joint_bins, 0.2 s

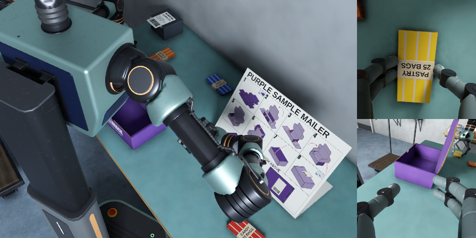R joints -42 61 108 134 -62 -38, 253 -236 146, 5 94 -33, 98 1 19, 50, tips 0 -34 146, 12 33 147, -12 33 147. L joints 42 8 40 15 -88 -36, 593 277 19, -8 -17 -98, -87 49 -1, 53, tips 0 34 145, 12 -35 147, -12 -37 146. Torso joints 851. Base. Camera -432 -609 1150, 55 33 -77, 50 -86 0

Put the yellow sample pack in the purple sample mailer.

145 123 133 108 129 156 139 128 119 128 128 137 128 128 137 128 126 128 139 128 120 130 75 128 128 128 128 128 128 128 128 128 128 128 128 128
